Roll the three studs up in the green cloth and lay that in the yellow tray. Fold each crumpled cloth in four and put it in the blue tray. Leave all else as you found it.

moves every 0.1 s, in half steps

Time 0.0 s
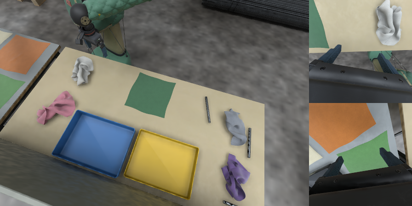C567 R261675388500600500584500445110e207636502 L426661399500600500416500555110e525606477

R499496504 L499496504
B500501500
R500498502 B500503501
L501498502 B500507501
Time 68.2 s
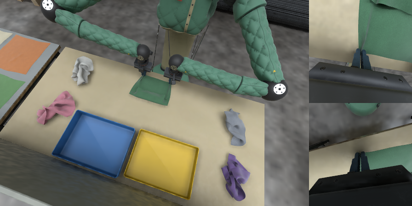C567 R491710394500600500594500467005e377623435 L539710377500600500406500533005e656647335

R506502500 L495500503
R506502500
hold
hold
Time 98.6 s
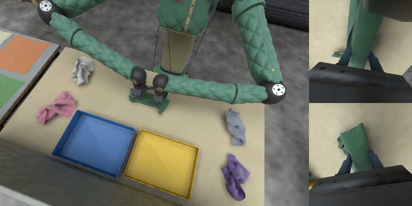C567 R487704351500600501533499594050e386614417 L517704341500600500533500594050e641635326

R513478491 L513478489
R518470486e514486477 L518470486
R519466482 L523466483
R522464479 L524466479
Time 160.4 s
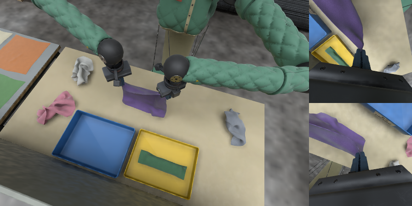C567 R468653340500600499408500461002e379579429 L524648321500600500590500544002e650600323

R516536543 L517536546
R516534543 L516534543
R516534543 L516536543
R516536543 L516536543
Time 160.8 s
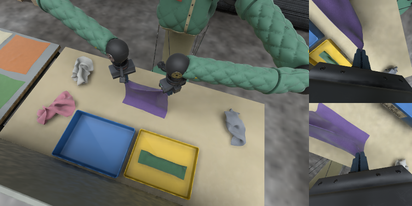C567 R471661349500600499408500461002e377583431 L527657330500600500590500544002e653605324

R517538546e498518500 L515536545
R517538548e498516501 L517538548
R518538550 L518540550
R517538548 L519538548
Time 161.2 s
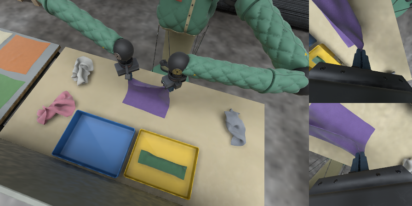C567 R474670360500600499408500461002e376586433 L531666340500600500590500544002e655610325

R517536546 L517536546
R514530541 L514532541
R512526534 L512526534
R510518525 L508518525
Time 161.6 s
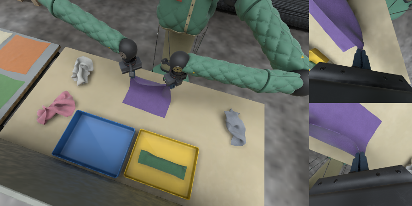C567 R477676367500600499408500461002e375591435 L533672347500600500590500544002e657615327

R507510514 L506508516
Le498500500
hold
R501496502
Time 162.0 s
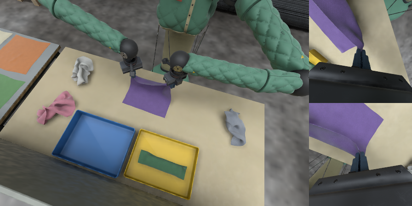C567 R477678368500600500408500461002e375592435 L534673349500600500590500544002e658615327

hold
hold
R504496501 L502498500
hold
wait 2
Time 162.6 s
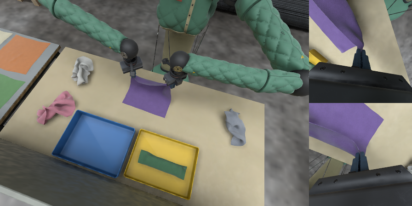C567 R478678368500600499408500461002e375592434 L534674349500600500590500544002e658615327

hold
R500504494 L500504492
R496512484 L497512481
R493520478 L492518473
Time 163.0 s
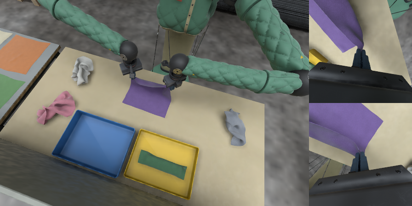C567 R477679367500600500408500461002e375592434 L534675347500600500590500544002e658616327

R492522475500500500500e509506482 L489522468
R490522473e509508482 L490524466500498500500
R489522470 L492524465
R490524473 L492524467
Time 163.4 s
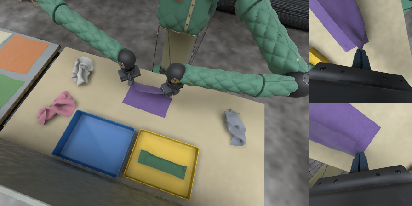C567 R474685359500600500408500461002e376594431 L531681338500600501589499545002e656619327

R492522475 L491522469498498501500
R493522480 L491524471
R493522480500498500500 L491524471
R493520480 L493524471e486506497
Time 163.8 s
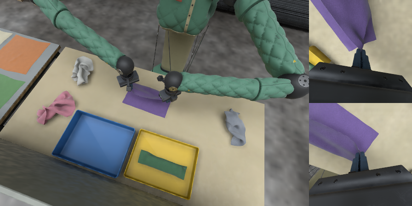C567 R473690355500600500408500460002e377597429 L529686332500600500589500546002e654621326

R493520480 L493526471e486508497
R493520480 L492526473
R494520482 L494528476
R494522482 L494528476
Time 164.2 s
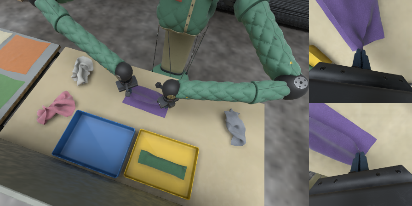C567 R470696350500600500408501460002e379599427 L527694325500600500589500546002e652623326

R494524482 L493528478
R496526484e511512480 L493532478
R495530486498498500500 L495536478
R497528487 L496534483
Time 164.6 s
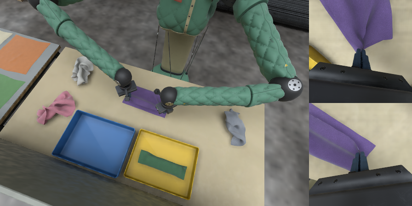C567 R469703346501600500409501459002e380602424 L525702320500600500589500546002e650627326

R496522491 L495526486
R499510496500500502500 L498514493
hold
hold
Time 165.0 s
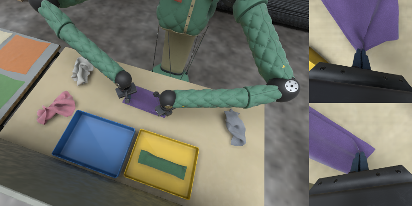C567 R469705345500600499409500459002e381603423 L524705318500600500589500546002e649629326

hold
hold
hold
R500504500 L502504500
R500508498 L500510500
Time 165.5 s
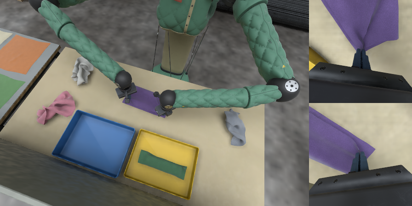C567 R469705345500600499409500459002e381604423 L524705318500600500589500546002e649629326

R500512498 L500514498
R499512498 L502514499
R499512498 L502514500
R500508498 L500510500
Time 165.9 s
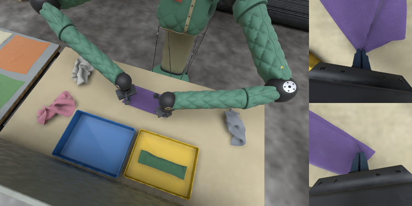C567 R468708344500600500409500459002e381605422 L524708318500600500589500546003e648631327

Le488502499
L502500500
hold
hold
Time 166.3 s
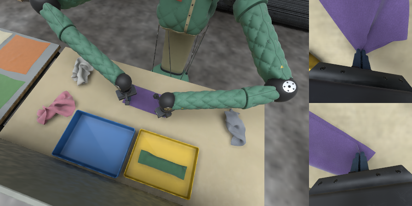C567 R468709344500600499409500459002e381605422 L524709318500600500589500546003e648630327

R498500500500500500510 L502500500500498500510
R496498499500500500511 L502500500500498500508
R494498499 L502500500500500500500
R494500499500500500507 L501498502500500500503
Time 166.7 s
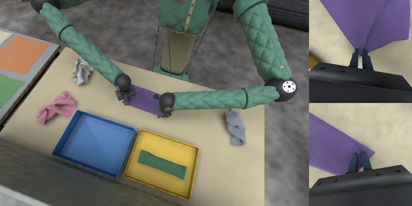C567 R467709343500600500409500459013e381605422 L524709318500600500589500546011e648630327

R494498499
R494498499500500500507 L502500500500500500509
R494500499
R494500499500500500507 L501498502500500500506
